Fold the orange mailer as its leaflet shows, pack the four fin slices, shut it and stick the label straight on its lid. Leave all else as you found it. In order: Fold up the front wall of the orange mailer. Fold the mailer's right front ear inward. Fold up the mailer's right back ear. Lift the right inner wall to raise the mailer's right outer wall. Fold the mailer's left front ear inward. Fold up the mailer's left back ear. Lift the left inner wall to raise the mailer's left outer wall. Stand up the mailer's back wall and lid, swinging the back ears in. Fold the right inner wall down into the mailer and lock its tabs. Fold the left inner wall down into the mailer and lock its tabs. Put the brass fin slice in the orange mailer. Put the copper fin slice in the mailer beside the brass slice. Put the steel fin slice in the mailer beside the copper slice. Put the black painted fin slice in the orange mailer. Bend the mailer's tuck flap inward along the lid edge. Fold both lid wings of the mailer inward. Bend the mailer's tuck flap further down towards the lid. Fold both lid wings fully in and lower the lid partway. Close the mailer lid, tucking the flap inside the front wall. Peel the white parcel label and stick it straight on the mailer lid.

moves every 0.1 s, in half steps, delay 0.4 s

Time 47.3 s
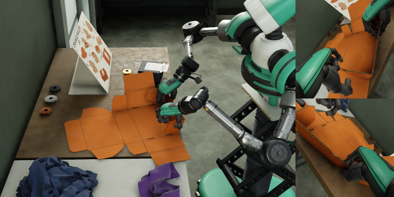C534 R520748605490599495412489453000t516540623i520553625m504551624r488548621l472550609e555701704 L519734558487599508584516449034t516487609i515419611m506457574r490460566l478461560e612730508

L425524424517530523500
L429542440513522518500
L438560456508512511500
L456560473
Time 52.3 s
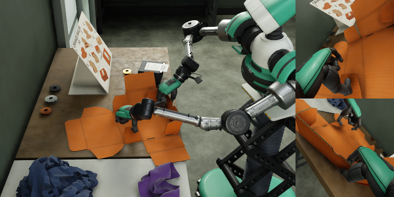C534 R520748605491599494412489453000t516540623i517553625m505551623r487547621l472550609e555700704 L477745568487598516562521425033t515486609i515419611m506457574r490460566l478461560e579713532

R498516504t502527488i503482492m500496498r501497499 L527484428501502502500
L547474436508510504500
L569462442513518508500
L590468444516528508500
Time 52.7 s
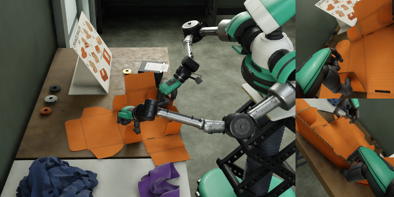C534 R520748605490599495412489453000t516540623i517553625m505551623r487548621l472550609e555700704 L481739558486598516562521425033t516486609i515419611m506457574r490460566l478461560e581714525

L605484443516534508500
L611496441519536509500
L612504443518534507500e570520461
L603526447514526505500
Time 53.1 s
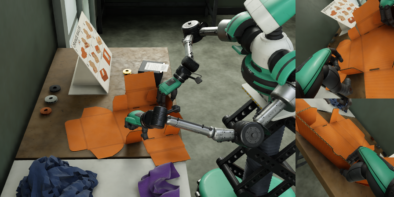C534 R520748605490599495412489453000t516540623i518553625m504551623r488548621l472550609e555700704 L490733544484596522557527422034t516487610i515419611m506457574r490460566l478461560e589716516

L590550454510518503500
L568558468
L543550478502504499500
L519530489
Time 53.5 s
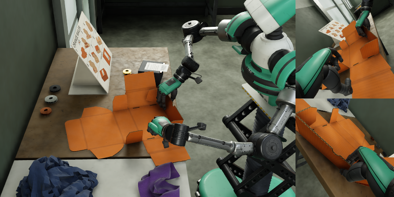C534 R520748605490599495412489453000t516540623i518553625m504551623r488548621l472550609e555700704 L513731532484592537535540415034t516487610i515419611m506457574r490460566l478461560e603722507

L505512496
hold
hold
hold
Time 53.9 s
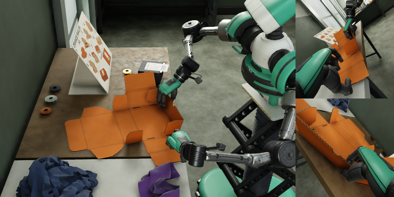C534 R520748605490599495412489453000t516540623i518553625m504551623r488548621l472550609e555700704 L528741525485590541527544414034t516487610i515419611m506457574r490460566l478461560e616727503

hold
L497502502
hold
L497502502
Rt501527487m500497499
hold
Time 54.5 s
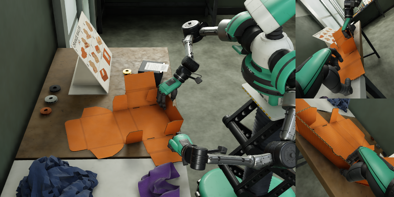C534 R520748605490599495412489453000t516540623i518553625m504551623r488547621l472550609e555700704 L529742524486590542527544414034t516487610i515419611m506457574r490460566l478461560e617727503

hold
R497502502499500496500 L496510501
R500488503496500495500 L494518505500502500500
R498474501 L493522508
R500462500496502498500 L496520508500502500500
R503460500494502499500 L499518506
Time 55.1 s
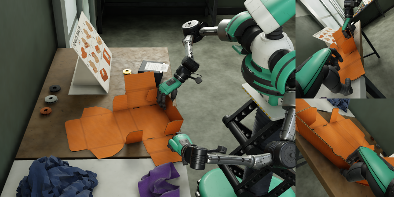C534 R520748605490599495412489453000t516540623i518553625m504551624r488548621l472550609e555700704 L529742524486590542527544414034t516487610i515419611m506457574r490460566l478461560e617727503

R503466500494500499500t500527487m500496498r501496498 L499514506
R500480500 L493510515
R500492500499500498500 L490504527
R500498500 L489500533
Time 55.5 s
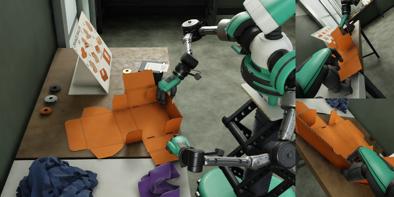C534 R520744605493599493412490454000t516540623i518553625m504552624r488548621l472550609e555698705 L528746526487590542526544414034t516487610i515419611m506457574r490460566l478461560e616728504

R500502500 L491498529
R500514500501500502500 L496494518
R502528499503500500500 L498490507
R500536500504500502500 L498488501
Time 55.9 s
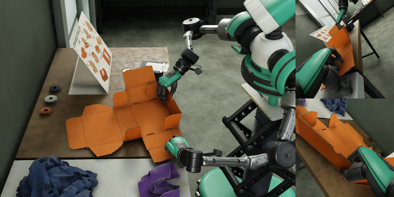C534 R520739605493599490412489454000t516541623i518553625m504552624r488548621l472550609e555697706 L527749529487590542526544414034t516487610i515420611m506457574r490460566l478461560e615729506

R500538500504500502500 L498486501
R502536499506500501500 L500486503
R502532499 L500486503
R500520500503500500500 L499472508503500500500
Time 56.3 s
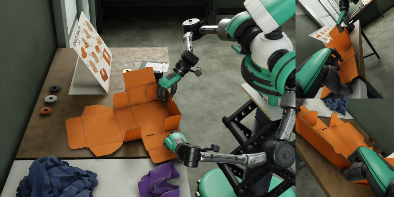C534 R520742605493599491412490454000t516541623i518553625m504552624r488548621l472550609e555698705 L526748533487590542526544414034t516487610i515420611m506457574r490460566l478461560e615730507

R501518502 L495456516
L490448527504500502500t499500499
L486448535
Rt503527487m501495498r500498499 L482452543496500498500
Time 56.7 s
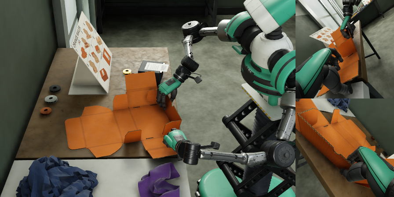C534 R520748604491599494412489453000t515540623i518553625m504551624r488547621l472550609e555701704 L525745534487590542526544414034t516487610i515420611m506457574r490460566l478461560e614729507

L479458550489500495500
L478464558480500493500t500499500
L477470567474500492500
L473474574474500492500
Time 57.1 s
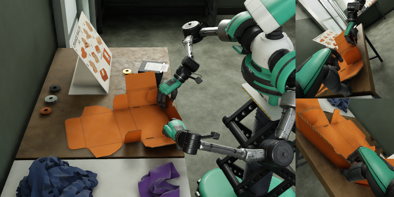C534 R520748604490599494412489453000t515541623i518553625m504551624r488547621l472550609e555701704 L524735539486589544525546415034t515487609i515420611m506457574r490460566l478461560e612728507

L472480580480500493500
L470486581486500495500
L470494581492500499500t501500500
L471504578497500500500
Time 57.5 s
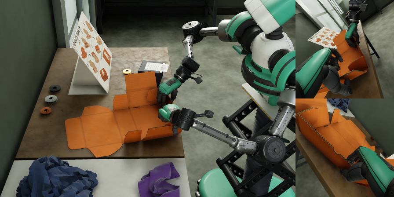C534 R520748604490599495412489453000t516540623i518553625m505551624r488547621l472550609e555701704 L521727550490594531527533410034t515487609i515420611m506457574r490460566l478461560e604724508

L472514577
L474522569
L480524554t500495499
L494512512
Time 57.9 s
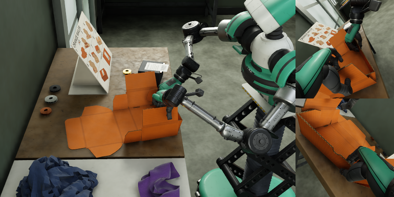C534 R520748605490599495412489453000t516540623i518553625m505551624r488547621l472550609e555701704 L516724567493598520528521406034t515487609i515420611m506457574r490460566l478461560e593721515

L508492464t499496499
L518482430t500498500
L523484416504500502500
L527492411508500501500t500501501
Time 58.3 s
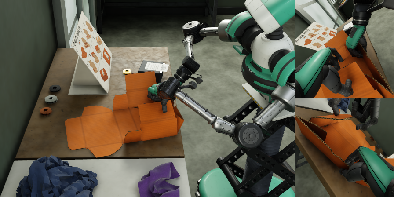C534 R520749605490599495412489453000t516540624i518553625m505551624r488547620l472550609e555701704 L512726581494598519528520406035t516488610i515420611m506456574r490460567l478461560e588721522

L527500408511500502500t499502501
L526510407517500503500
L527516408521500505500
L524518421515502504500
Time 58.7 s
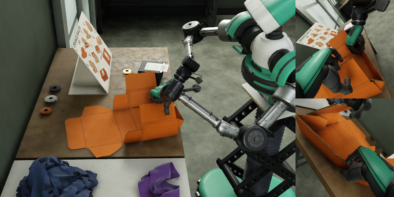C534 R520749605490599494412489453000t516540624i518553625m505551624r488547620l472550609e555701704 L515723570492598520528522406031t516484609i515420611m506456574r490460566l478461560e592721516

L516510437508502501500
L497486455499500498500
L482462471493500498500m501500501
L473448480492500496500
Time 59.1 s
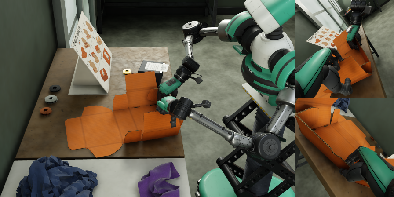C534 R520749605490599494412489453000t516540624i518553625m505551624r488547620l472550609e555701704 L520723552489594532527534410033t515486610i515420611m506456574r490460566l478461560e603724509

L474450484492500496500
L483470490m499500500
L492490496497500500500
hold
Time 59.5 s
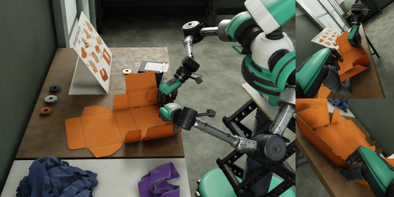C534 R520749605490599495412489453000t516540624i518553625m505551624r488547620l472550609e555701704 L521720542489594533527535410033t515486610i515420611m506457574r490460566l478461560e603721506

hold
hold
hold
L498502497
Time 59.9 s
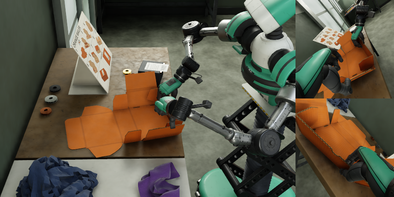C534 R520749605491599494412489453000t516540624i518553625m505551624r488547620l472550609e555701704 L518713540490595529527531409033t515486610i515420611m506457575r490460566l478461560e598715506

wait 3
Lt500501500i500499501
Lt501505506i500494508m500499511r500501505l501500501
Lt502513512i502484513m499488532r499499525l502503513
Lt501520512i503478510m498461546r496473550l499491538
Lt498519506i505485504m499441536r497442548l493459546
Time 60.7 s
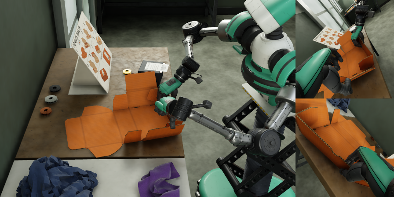C534 R520749605491599494412489453000t516540624i518553625m505551624r488547620l472550609e555701704 L518714539490595529527531409033t515486610i515419611m506457575r490460566l478461560e598715506

Lt501512501i504495501m499451516r499442527l491435527
Lt500505500i503500501m500477502r501460504l492448504
Lt500502500i501499501m500491500r501482498l500478495
Li500498500l502493497
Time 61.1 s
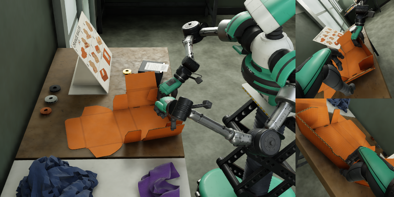C534 R520749605491599494412489453000t516540624i518553625m505551624r488547620l472550609e555701704 L518714539490595529527531409073t516504623i517398624m504433618r488448609l479460589e598715506

hold
R498516501502502496500 L494498499t499492502i500502501m500503500r500502500l500504502
R497516500505502489500 L482480496t499487501i500508501m500509499r500509500l500508504
R497516500505500484500 L464460494t500485501i500511501m500511500r500512500l500508504
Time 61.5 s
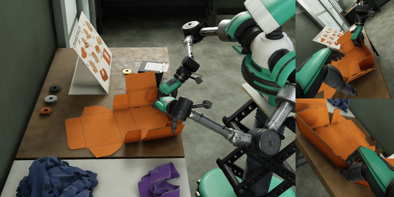C534 R520749605491599494412489453000t516540624i518553625m505551624r488547620l472550609e555701704 L518714539490595529527531409096t516512623i521395624m504395626r488394622l472401605e598715506

R494516499506500478500e488492487 L431462501495500504500t500489500i500509500m500512500r500511500l500508503
R494516499507500475500 L402480512490500507500t500489500i500506499m500512500r500511500l500510502
R496516498508500474500 L388508520487498509500t500488500i500508499m500512500r500511500l500511501
R497514500508500474500 L393536524488498511500t500487500i500510500m500512500r499511500l500512500
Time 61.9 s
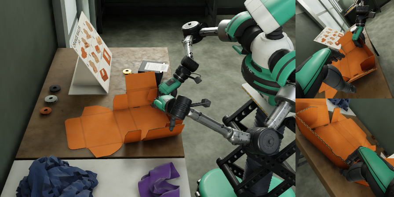C534 R520748604494600496412493454000t516540624i518553625m505551624r488547620l472550609e555701703 L516711539490595529527531409086t515502625i521401626m504400625r488399622l472404607e596714506

R497514500508500474500 L424572521491498509500t500489500i500510500m500512500r499511500l500511500
R497516500508500474500 L456596515t500492500i500511500m500512500r500512500l500505500
R499516498507500475500 L479592508t500498500i500511500m500505500r500507500l500504500
R500514500508500477500 L489568505t500498500i500505500m500505500r500506500
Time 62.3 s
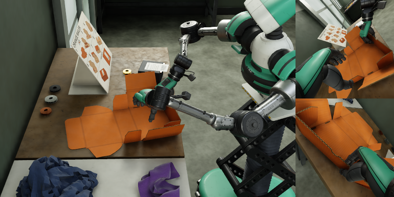C534 R519748604509600500412508453000t516540624i518553625m505551624r488547620l472550609e552699701 L496708542486596523526526407058t515487625i521412626m504415625r488414622l473418609e583702513

R503514500505500484500 L495536504498500501500t500501500i500502500m500501500
L498514501t501493498i500504499m500503499
Lt500498500i501503500m500501500
Lt500494499i500504499m500502499
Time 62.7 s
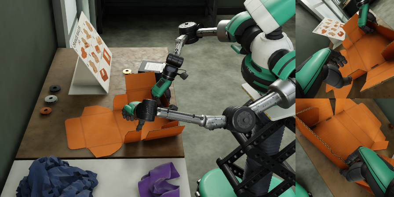C534 R518748604525597504414524454000t516540624i518553625m505551624r488547620l472550609e549699697 L487725545483596521526525407037t515479625i520426626m504427625r487426622l472426609e578702521

Lt501489498i500506499m500504499
Lt500502500i500500501m500499500
Li500498501m500498501
L501498502m500498501
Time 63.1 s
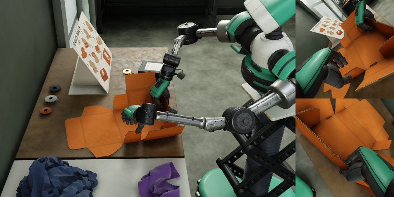C534 R518748604529596505415528455000t516540624i518553625m505551624r488547621l472550609e548698695 L487728545483596520526524406031t515475624i521429625m504430625r487429622l472427609e579703521

hold
hold
hold
R507520502t503527487i502483493m500495497 L498510501t500496501i500506500m500505500r500506500l500505500
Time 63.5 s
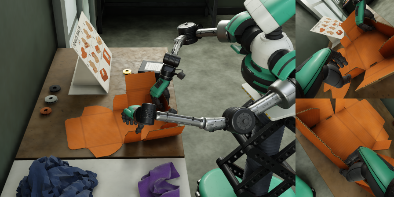C534 R518748604529596505415528455000t516540624i518553625m505551624r488547621l472550609e548698695 L487728545483596520526524406030t515475624i521430626m504430625r487429622l472427609e579703521

R507526502 L496518505497500500500
R507526502 L498524507t500495500i500507500m500505500r500506500l500505500
Rt502526488i503485494m500496499 L498524507t500494500i500507500m500505500r500506500l500505500
L496524505t500495500i500507500m500505500r500506500l500505500
L495522504t500495500i500507500m500505500r500506499l500505500
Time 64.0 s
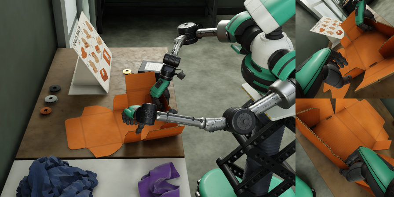C534 R518749604528596505415527454000t516540624i517553625m504551623r488547620l472550609e548699695 L487729545483596520526524406027t515475625i521433626m504432625r487432622l472430609e579704521

L495520504t500495500i500507500m500505500r500506499l500505500
L497516502t500495500i500507500m500505500r500506500l500505500
L498512504t500495500m500505500r500505500l500506500
L497508502499500498500t500494500m500505500r500505500l501506500
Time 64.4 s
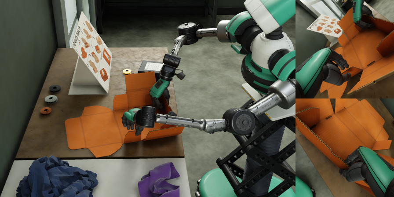C534 R518749604528596505415527455000t517539624i519552625m504550623r488546620l472550609e548699695 L487734547483597519526523406013t515468625i521441626m504439625r487440622l472436609e579706522

L497506502496500498500t500499499i500502499m500506499l501505500
L497506502t501489496i500508497m500502499r500506500l500507500
L497508502497498500500t502479491i499513495m500503498r501503499
L497508502t503470486i498516493m500504497r501504498
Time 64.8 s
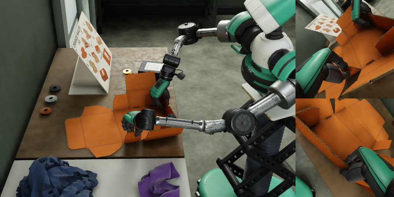C534 R518749604528596505415527455000t517539624i520552625m504550623r488546620l472550609e548699695 L487737548483597519526523406002t515463625i521448626m504445626r487447622l472443609e579707523

L497510502496500498500i498516493r501505498
L500510503494500499500r501505498
L506508505493502510500t503472487e522526479
L514506505489502523500i499517493r501506497e541544465
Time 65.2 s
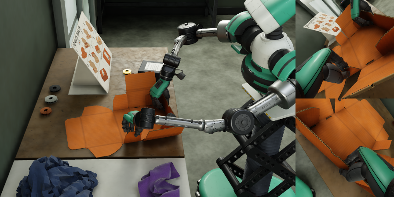C534 R518749604528596505415527455000t517539624i520552625m504550623r488546620l472550609e548699695 L486737548483597517527521406000t515462624i522450626m504448624r487449622l472450610e579706524

L518504504487504529500r501506497
L522504506485504531500
L523506508485502531500
L523508508485502531500
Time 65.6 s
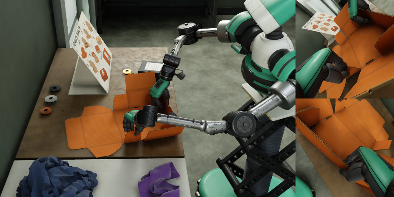C534 R518749604528596505415527455000t517539624i520552625m504550623r488546620l472550609e548699695 L487737549478597513525518405000t514461624i519449626m504448624r487449622l472451609e580708522

L523512508485502531500
L524514509485502531500
L525518511485502531500
L525522511487502529500i497518492m501502499r501503499
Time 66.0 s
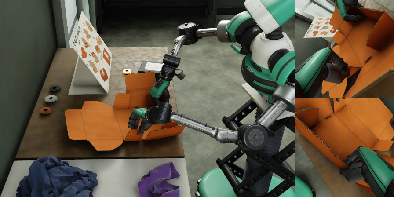C534 R518749604528596505415527455000t517539624i520552625m504550623r488546620l472550609e548699695 L490736550456590504520514403000t515462624i522450626m504449624r487450621l472451609e591718515

L529524513488500521500
L532528514489500513500
L533532515491498504500t506472487
L533536515492496499500
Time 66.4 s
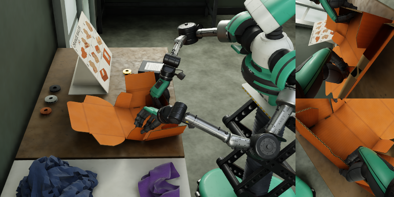C534 R518749604529596505415528455000t517539624i520552625m504550623r488546620l472550609e548699695 L494736551436577496516508402000t514462624i522449626m504449624r487451621l472451609e602725511

L532540516494492495500
L527544517495490494500t510472487r501505497
L519544513496490495500l501501499
L514542509494490499500
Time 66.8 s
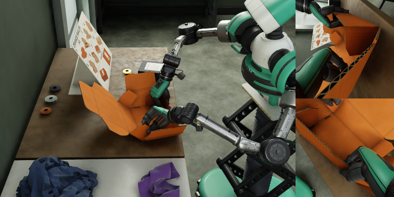C534 R518749604528596505415527455000t517539624i520552625m504550623r488546620l472550609e548699695 L501738553428569490517503402000t512461624i521449626m505449624r488450622l472451609e611729509

L509538506488490507500i498517492m500502500r501504498
L505532504481494511500
L501524502485498506500
hold
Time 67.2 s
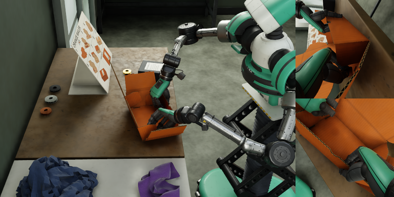C534 R518749604528596505415527455000t517539624i520552625m504550623r488546620l472550609e548699695 L506743557429568483524500403000t513462624i521450626m505449624r488450621l472450609e616732509

Lt509472487i497520491r500503498l499500500
hold
R506520501t501520492i500489495m500498499 L498516497500500500500
R503510500502500499500t500507498i500496499m500499500r500499500 L498514497500500503500
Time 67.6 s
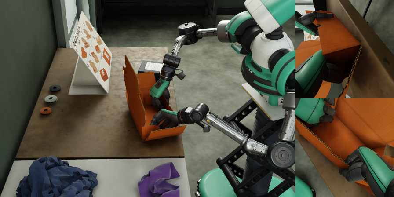C534 R518749604528596505415527455000t517539624i520552625m504550623r488546620l472550609e548699695 L507746557426561473527492404000t514461624i522449626m505448625r488450621l473451609e619734510

R503500500500500500500t500499500i500501500m500501500r500501500l500501500 L499512496498500504500r500502499l501501500
R500496500t500499500i500501500m500501500r500502500l500502500
R500496500t500499500i500502500m500502500r500502500l500503500 L499512496
R500496500t500498500i500502500m500503500r500503500l500503500
R500492500t499495499i500507499m500507500r500507500l499507500
